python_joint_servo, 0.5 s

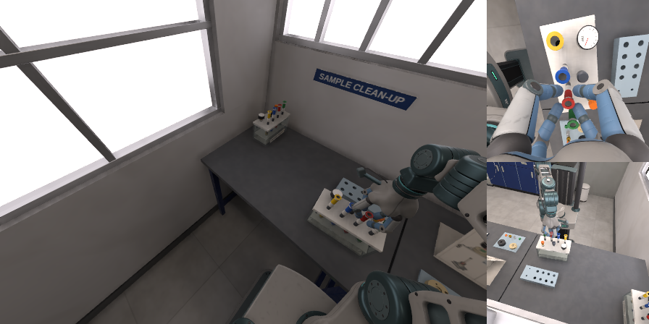R joints 16 -42 -19 127 0 72 79, 429 57 221, 0 0 -100, 61 -79 0, 32, tips 0 -25 157, 25 0 157, 0 26 157, -25 0 157. Torso joints 584. Base. Camera -2 215 733, 49 44 -76, 67 -74 0
arm.servo_j([0.283, -0.741, -0.327, 2.209, -0.001, 1.261, 1.376])
arm.gripper.move(0.032)
arm.move_thumb(0.000, -0.025, 0.157)
arm.move_index(0.025, 0.000, 0.157)
arm.move_middle(0.000, 0.026, 0.157)
arm.move_ring(-0.025, 0.000, 0.157)
torso.move(0.584)
base.move(0.000, 0.000, 0.000)

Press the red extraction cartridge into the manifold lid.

arm.servo_j([0.359, -0.745, -0.522, 2.110, -0.043, 1.414, 1.352])
arm.move_thumb(0.000, -0.026, 0.157)
arm.move_index(0.026, 0.000, 0.157)
arm.move_ring(-0.025, 0.000, 0.158)
